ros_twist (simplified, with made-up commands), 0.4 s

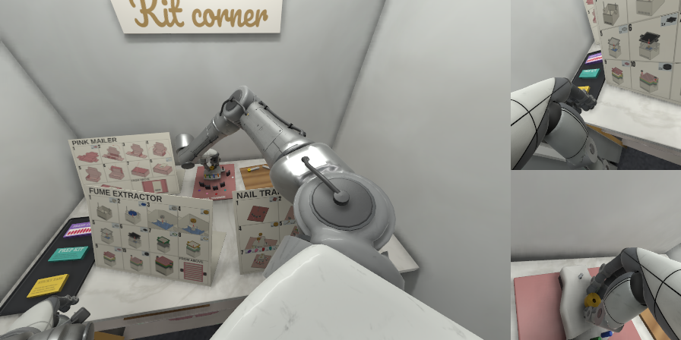R 715 -478 66, 1 0 -100, -4 -100 0, 18, tips 16 34 134, 26 67 135, 7 69 135, -11 47 60. L 469 134 133, 0 0 -100, -100 0 0, 104, tips 9 10 133, 25 -112 135, 6 -113 135, -11 -113 131. Base. Head -53 41. Camera 108 -68 660, 45 -60 -66, -80 -61 0

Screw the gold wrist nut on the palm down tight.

right_twist: {linear: {x: -0.002, y: 0.001, z: 0.000}, angular: {x: 0.00, y: 0.01, z: -0.01}}
right_gripper: {position: 0.020}
right_thumb: {thumb_x: -0.002, thumb_y: -0.037, thumb_z: 0.009}
right_index: {index_x: 0.004, index_y: 0.015, index_z: 0.004}
right_middle: {middle_x: 0.000, middle_y: 0.010, middle_z: 0.003}
right_ring: {ring_x: 0.000, ring_y: 0.000, ring_z: 0.000}
left_twist: {linear: {x: 0.000, y: 0.000, z: 0.000}, angular: {x: 0.00, y: 0.00, z: 0.00}}
left_gripper: {position: 0.104}
left_thumb: {thumb_x: 0.000, thumb_y: 0.000, thumb_z: 0.000}
left_index: {index_x: 0.000, index_y: 0.000, index_z: 0.000}
left_middle: {middle_x: 0.000, middle_y: 0.000, middle_z: 0.000}
left_ring: {ring_x: 0.000, ring_y: 0.000, ring_z: 0.000}
cmd_vel: {linear: {x: 0.000, y: 0.000}, angular: {z: 0.002}}
head: {pan: 0.00, tilt: 0.00}
